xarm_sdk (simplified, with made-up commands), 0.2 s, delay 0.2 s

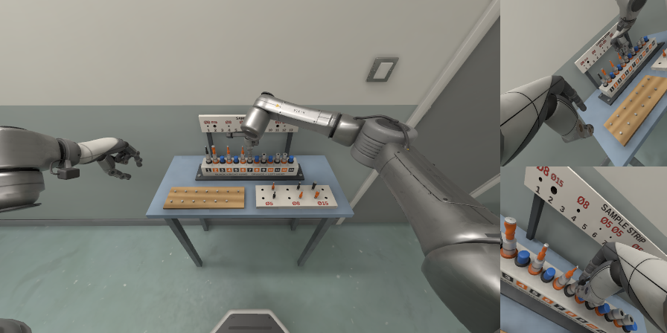R 730 2 121, 2 -1 -100, 100 1 2, 3, tips 16 37 134, 17 63 135, 7 49 68, -11 47 60. L 507 362 230, 20 -7 -98, -92 33 -21, 18, tips 15 -27 134, 17 -75 136, 7 -47 80, -11 -44 71. Base. Head 0 43. Camera 137 2 594, 72 0 -69, 0 -100 0
right.set_servo_cartesian([729.6, 2.1, 120.8, 178.7, 0.5, 90.6])
right.set_gripper_position(24)
right.move_thumb(16.3, 36.6, 133.8)
right.move_index(17.2, 63.0, 135.5)
right.move_middle(7.1, 48.5, 68.1)
right.move_ring(-10.8, 46.7, 60.3)
left.set_servo_cartesian([506.5, 362.4, 230.1, -168.1, 0.1, -109.4])
left.set_gripper_position(146)
left.move_thumb(14.7, -26.8, 134.0)
left.move_index(16.8, -74.5, 135.8)
left.move_middle(6.9, -46.9, 79.8)
left.move_ring(-10.6, -43.6, 71.0)
base.move(0.0, 0.0, 0.0)
head.move(0.0, 43.4)

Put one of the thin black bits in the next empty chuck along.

right.set_servo_cartesian([729.7, 2.2, 120.7, 178.6, 0.5, 90.5])
right.set_gripper_position(80)
right.move_thumb(15.2, 32.7, 133.8)
right.move_index(16.1, 68.1, 135.5)
right.move_middle(7.0, 48.0, 68.6)
right.move_ring(-10.8, 46.2, 61.3)
left.set_servo_cartesian([507.0, 362.4, 230.0, -168.1, 0.2, -109.4])
left.set_gripper_position(149)
left.move_thumb(14.6, -26.5, 134.0)
left.move_index(16.6, -74.2, 135.7)
left.move_middle(6.8, -47.0, 80.0)
left.move_ring(-10.6, -43.9, 70.8)
base.move(0.0, 0.1, 0.0)
head.move(0.0, 43.3)
